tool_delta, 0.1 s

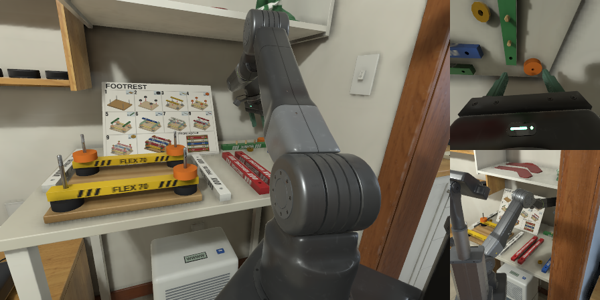R 172 193 1009, 29 94 15, -49 1 87, 74. Base. Camera 286, 1 30 95, 100 -4 0

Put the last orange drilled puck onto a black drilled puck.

R467518517496494492500 B500500500
